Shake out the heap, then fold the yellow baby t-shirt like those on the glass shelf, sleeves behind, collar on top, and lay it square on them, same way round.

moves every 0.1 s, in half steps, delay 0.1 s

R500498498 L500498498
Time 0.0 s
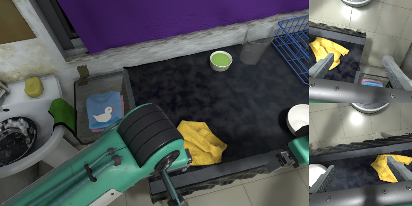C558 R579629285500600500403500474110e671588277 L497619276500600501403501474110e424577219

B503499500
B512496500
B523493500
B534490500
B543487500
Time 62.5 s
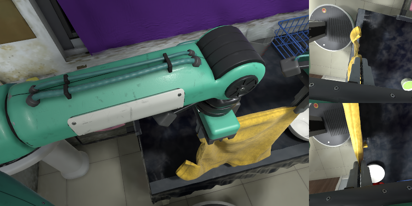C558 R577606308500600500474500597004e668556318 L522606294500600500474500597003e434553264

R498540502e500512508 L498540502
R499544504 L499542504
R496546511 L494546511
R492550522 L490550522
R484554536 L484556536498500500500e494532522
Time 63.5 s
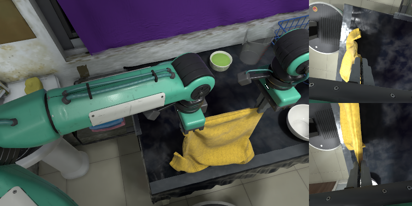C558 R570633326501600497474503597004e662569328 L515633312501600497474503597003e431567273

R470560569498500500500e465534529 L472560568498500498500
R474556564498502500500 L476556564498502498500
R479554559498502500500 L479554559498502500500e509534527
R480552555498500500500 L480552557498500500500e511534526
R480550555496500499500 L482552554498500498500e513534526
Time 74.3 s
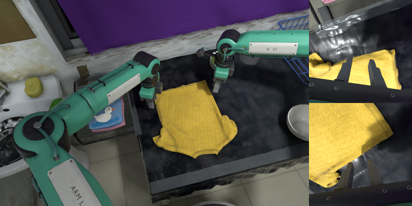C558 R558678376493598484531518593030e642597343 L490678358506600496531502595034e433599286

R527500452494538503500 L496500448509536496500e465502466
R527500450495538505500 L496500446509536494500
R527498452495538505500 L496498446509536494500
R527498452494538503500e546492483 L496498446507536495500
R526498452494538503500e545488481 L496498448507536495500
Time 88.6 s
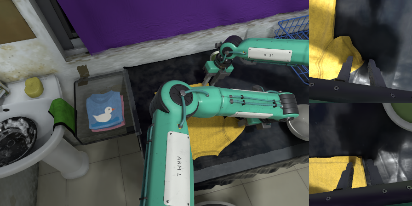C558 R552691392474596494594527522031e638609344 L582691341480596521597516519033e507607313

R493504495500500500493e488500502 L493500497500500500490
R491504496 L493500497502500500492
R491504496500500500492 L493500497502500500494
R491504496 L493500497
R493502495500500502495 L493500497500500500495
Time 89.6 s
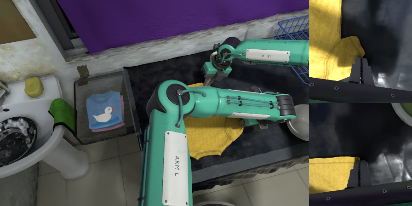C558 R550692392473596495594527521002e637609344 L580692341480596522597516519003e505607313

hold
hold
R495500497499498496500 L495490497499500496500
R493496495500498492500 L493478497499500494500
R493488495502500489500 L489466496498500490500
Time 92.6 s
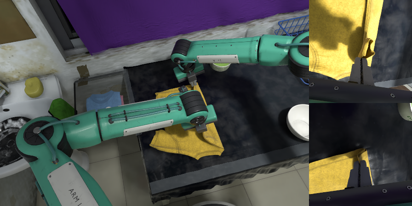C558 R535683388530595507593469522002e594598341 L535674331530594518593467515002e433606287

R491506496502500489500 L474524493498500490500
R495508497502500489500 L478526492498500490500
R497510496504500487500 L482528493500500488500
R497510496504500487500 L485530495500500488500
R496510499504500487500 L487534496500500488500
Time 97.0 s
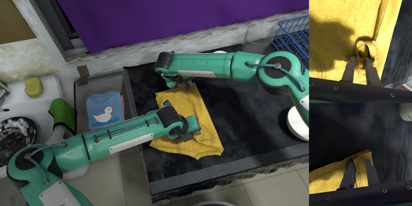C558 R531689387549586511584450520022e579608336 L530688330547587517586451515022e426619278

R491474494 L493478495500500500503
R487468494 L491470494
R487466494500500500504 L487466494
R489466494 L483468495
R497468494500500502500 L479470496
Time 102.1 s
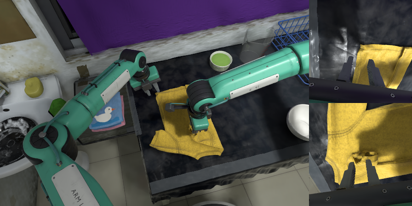C558 R528678332500600500483500599023e616595345 L491679376527596507593472523031e436612289

L502496500
hold
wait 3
R500500498 L500498498
hold
hold
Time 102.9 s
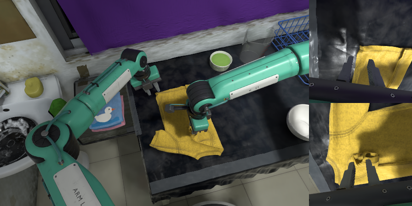C558 R528678332500600500483500599023e616596345 L491679376527596507593473523031e436612289

R502498500
hold
R502502500
R502510498e492504500
R502520498
R500528500
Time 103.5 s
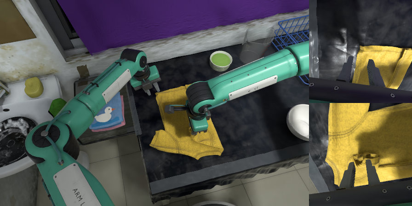C558 R528680332500600500483500599023e615596345 L491679376527596507593473523031e436612289

R500532500
R502532500
R502528500
R502524500
R500514500500500500497
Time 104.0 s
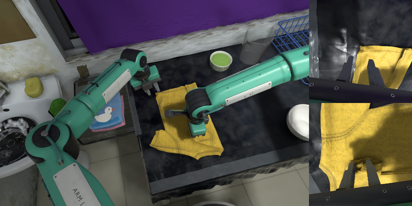C558 R528689332500600500483500599023e614601345 L491679376527596507593473523031e436612289

R500506500
R502500498
hold
hold
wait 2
R502498500502500500503
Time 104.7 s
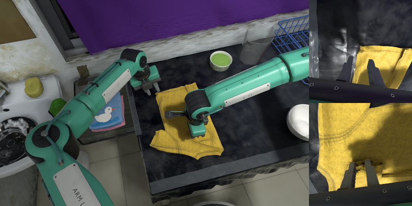C558 R528690332500600500483500599020e614602345 L491679376527596507593473523031e436612289

R502498500502500500494
hold
hold
hold
R500498498500500500494
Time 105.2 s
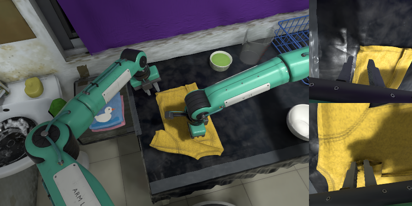C558 R528690332500600500483500599014e613602345 L491679376527596507593473523031e436612289

hold
hold
hold
R502500498500500500495
hold
hold
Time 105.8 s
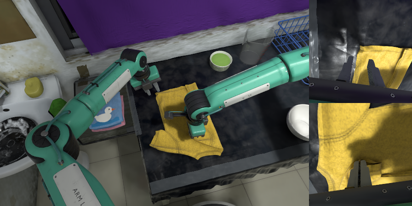C558 R528690332500600500483500599002e613602345 L491679376527596507593473523031e436612289

hold
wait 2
R499494496500506498500
R495490495501514494500
R490486492502522487500
R490486490503526485500
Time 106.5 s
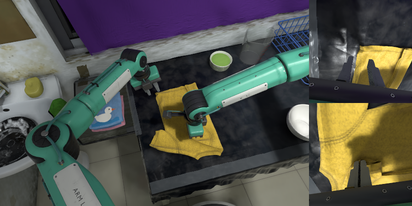C558 R527688331505600500492500600002e609601344 L491679376527596507593473523031e436612289

R490486490503526485500
R490490492502524487500
R490496490500524488500
R490500490500522488500
R490502490500520490500
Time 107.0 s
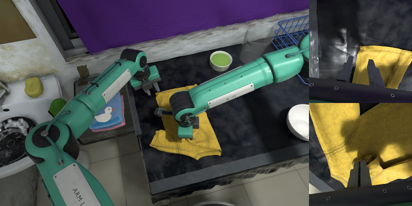C558 R524687329518598499515499599002e599600343 L491679376527596507593473523031e436612289

R490502490500520490500
R492504489498520490500
R492504491498518490500
R495502493499514492500
R497502493499512494500
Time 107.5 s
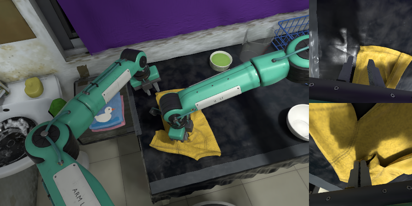C558 R521688327525597494530498595002e593601341 L491679376527596507593473523031e436612289

hold
hold
R502498498
hold
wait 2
R506486499503496506500
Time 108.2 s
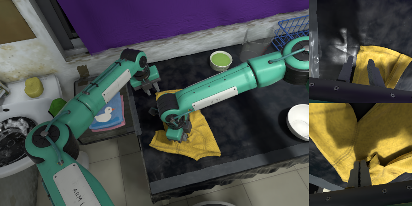C558 R520688326527596493534498594002e592602341 L491679376527596507593473523031e436612289

R508474500504492509500
R513462502507488513500e532468506
R515458503507484517500e540464507
R517458503505482517500
R517460503503484516500
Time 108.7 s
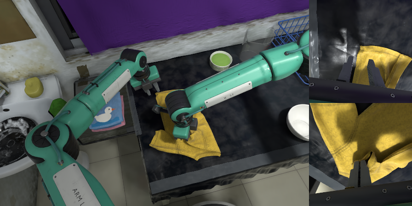C558 R523680327516599500524496597002e598595342 L491679376527596507593472523031e436612289

R521464504501486516500
R525466505499486515500
R530468507499486515500
R532472508497486515500
R536476507497486515500
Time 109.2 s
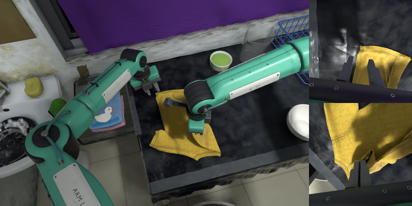C558 R530671329501600501509499600002e617590344 L491679376527596507593473523031e436612289

R538478507496486513500
R540480509496486513500
R542484508497486515500
R545486510499486516500
R547486509499486516500e577508487
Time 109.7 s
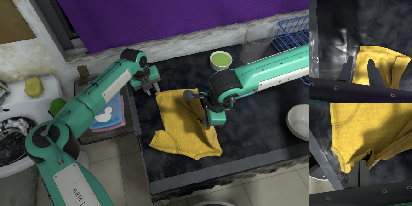C558 R540666332487599498496502600002e637592343 L491679376527596507593473523031e436612289

R549490511499486515500
R549494511501486514500
R547498511501486516500
R547500509501486516500
R547504509501486516500
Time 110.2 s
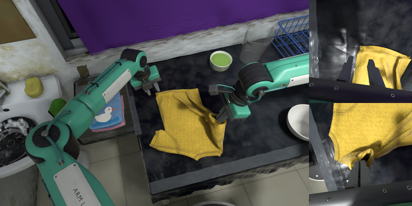C558 R552665335475597496484500599002e655594339 L491679376527596507593473523031e436612289

R547508509501486516500
R545510510501486516500
R543512510503486516500
R538514509503486516500e555520467
R536518507503486516500
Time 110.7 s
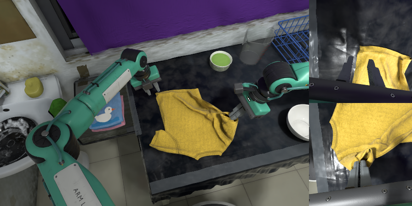C558 R565668338460591493471495595002e677602329 L491679376526596507593473523031e436612289

R534520508503488516500
R532524506505488515500
R529526505505488515500
R525528505505488515500
R519530504505488515500
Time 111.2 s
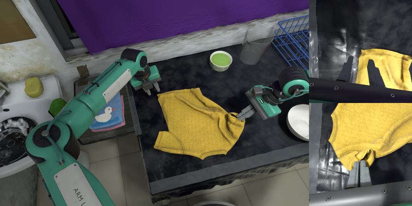C558 R572675340449586491462487592002e687608321 L491679376526596507593473523031e436612289

R517534503505488517500
R515538501508488519500
R512538500508488519500
R510534500507488515500
R506526501505490513500
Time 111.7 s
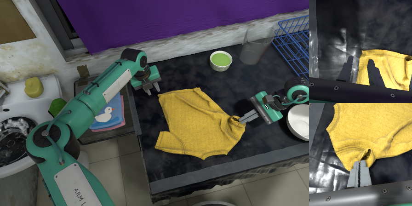C558 R577685341436576489455474585002e694617314 L491679376526596507593473523031e436612289

R504514499
hold
hold
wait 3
R497498496
hold
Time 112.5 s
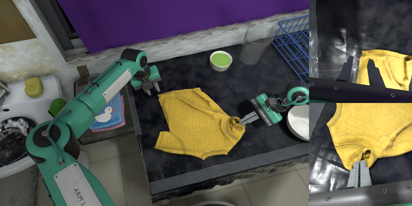C558 R578687341434574488454472584002e695618313 L491679376526596507593473523031e436612289

hold
R498498498
hold
hold
hold
R502498498500500500510
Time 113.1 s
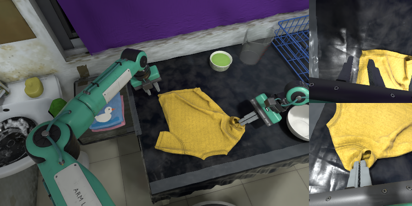C558 R577687341434574488454472584002e695618313 L491679376526596507593473523031e436612289

R504498499500500500511
R504498499
R504498499502500500507
R506498499
R508496500
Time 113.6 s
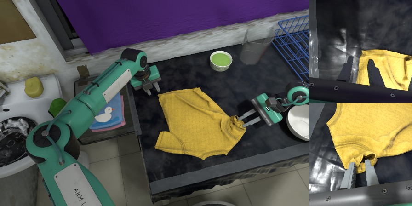C558 R578687342434575489454472584020e696618312 L491679376526596507593473523031e436612289

R513492502
R517486505500500500503
R524480508
R526476509
R520474508
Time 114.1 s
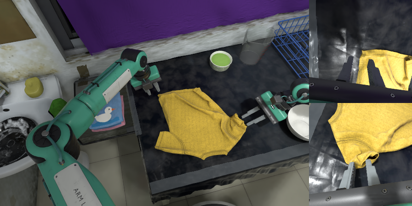C558 R583684343434574489454472584023e699617308 L491679376526596507593473523031e436612289

R514476508
R506478509498500500500e497488505
R498480511498504498503
R492482512495508495500
R488482512492512491500
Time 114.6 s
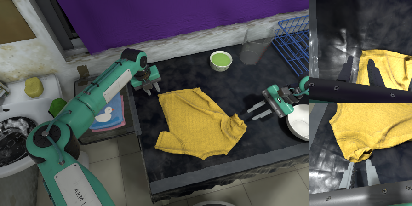C558 R585679346434574489455473585024e700614308 L491679376526596507593473523031e436612289

R485482517490516490500
R486482521488518488500
R484482523487520486500
R482484522487522486500
R482484522485522487503
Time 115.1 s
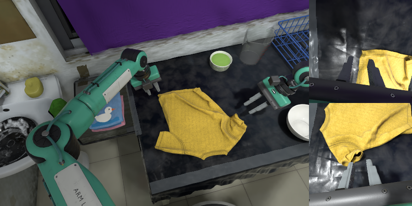C558 R582675351440580490466486593026e695611314 L491679376526596507593473523031e436612289

R484486523485522485500
R482486522485522485500
R484486521487522486500
R485486519488520488500
R487488517490518490500
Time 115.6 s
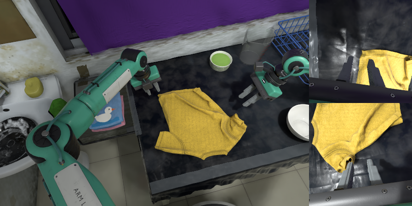C558 R577671358450586490487503599029e686607323 L491679376526596507593473523031e436612289

R488490512492514491500
R490492510493512493500
R495494505
R498496500500502498500
hold
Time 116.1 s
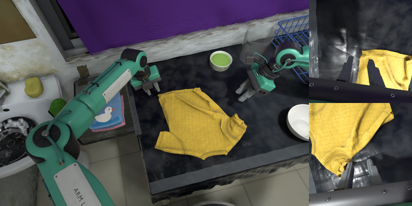C558 R575670361454588489497511599029e682605326 L491679376526596507593473523031e436612289

R500498498
hold
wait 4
R496500501498506500500
R493500505494510499500
R487502507492514500500
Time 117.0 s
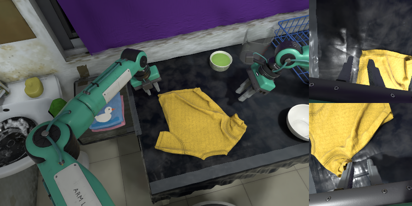C558 R574670362454588490500512599029e681605326 L491679376526596507593473523031e436612289

R485502507492516500500 L501500496
R483502509490520500500
R484502511488522500500e478494514 L501500496
R482504512488524500500e478494514 L502500498
R478504512485526499500e478502514 L502500498e507498507
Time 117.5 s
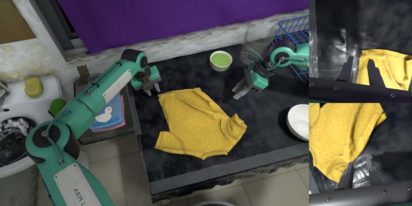C558 R570671365452587489517522596029e677604329 L491680376526596507593473523031e436612289

R478504512484526499500e478504514 L503498495
R478504512484528499500e478506514 L503498495
R476504515484530499500e476506515 L501502494
R474504515484532499500e474502515 L501500496
R474506515484532499500e472500515 L501502496
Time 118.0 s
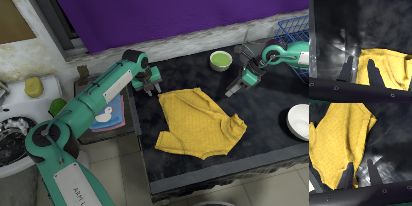C558 R565672369450586488538534586029e673605332 L492680376526596507593473523031e436611289

R477506517484534499500 L501500496
R474504515482534501500 L501498496
R474504515482532501500 L503500495
R476504515482532499500
R476504515484532499500 L504500497
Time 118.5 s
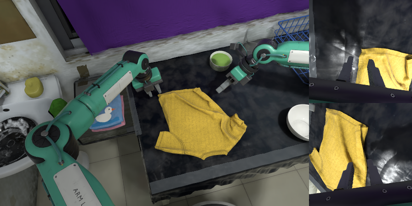C558 R558674374446584490563548561029e665605336 L493681375526596507593473523031e436612289

R476504515484532499500 L503500495
R476504515484530499500 L503500495
R478504514485528499500 L501500496
R480504512486526501497 L501500496
R482502512488524500500 L501500496
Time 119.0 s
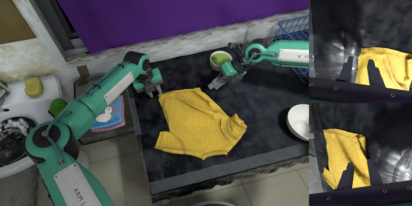C558 R551676378444583492577555533029e660605338 L493681374526596507593473523031e436612289

R481502510488522500500
R483502509490520500500 L502500498
R485504509490518500500 L504500497
R487502507492516500500
R491502504494512499500
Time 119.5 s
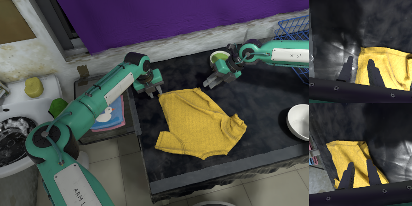C558 R547677381443582494581557514026e656605339 L494682374527596507593473523031e436612289

R494498503
R498498500500502500500
hold
hold
hold
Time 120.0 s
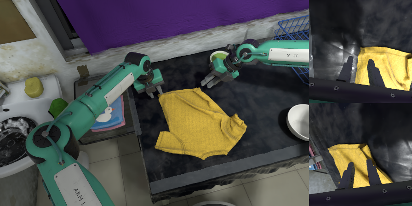C558 R546677382443582495582557507026e654605340 L494682374526596507593473523031e436612289

hold
R498500498500496498503 L500500498
R495504497501490496500 L502504498
R491510498503486495500 L502508498
R489512498503484493500 L502510500
R489514498503480493500 L504510499
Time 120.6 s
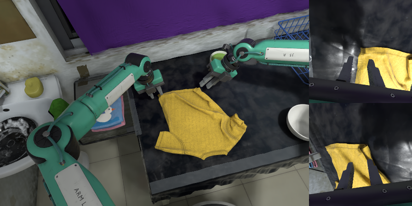C558 R545679382446584492582555514029e652606341 L494683374526596507593473523031e436613289

R489514498502478491500 L504510499
R489516498504478491500 L504512499
R487514496504476491500 L504512499
R487516498504476491500 L504512499
R485516499504476491500 L504512499
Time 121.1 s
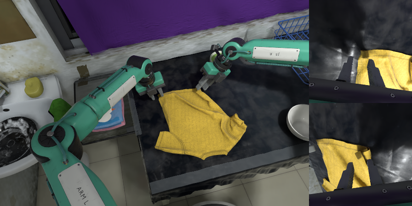C558 R541684382456588483581547535029e641609344 L495687375526596507593473523031e438615290

R487516498504478491500 L504512499
R487516498502478491500 L504510501e512504510
R489514498503480493500 L504510501
R491512498503482493500e460500504 L504508499
R493508497503486493500e466500502 L502508498
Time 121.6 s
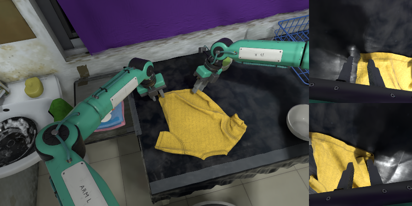C558 R538689382467592478576540551029e631610345 L496690375527596507593473523031e439616291

R493506497503488495500 L502504498
hold
R500500498 L502502498
hold
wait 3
R500500498500500500492 L504502499500500498492
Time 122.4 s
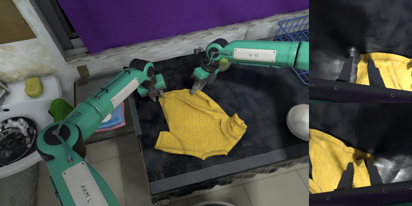C558 R537690382470593478574538556029e628611345 L496691375526596507593473523031e439616291

R498500498500500500485 L506504499500500498484
R497500496 L506504499
R499498496500500500494 L506502499500500500493
R499500496 L508502500
R499500496500500500495 L508502500500500500495
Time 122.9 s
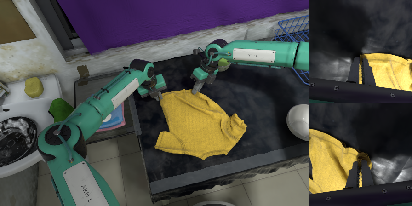C558 R536690382470593478574538556006e627611345 L497692375527596507593472523007e440617292

R497500496 L508502500
L506502499
hold
hold
hold
R507490497500504500500 L503492495
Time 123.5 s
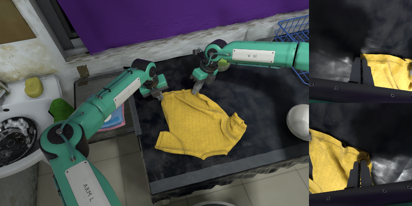C558 R536690381470593478574538556003e627611345 L498692376527596507593472523002e440617292

R516480497498508502500 L505482493502500498500
R522470498499514504500 L506468489
R526464497499516504500 L508460486501500496500
R530458496499518504500 L508454486
R532456496497520505500 L507452484501500496500e491480496
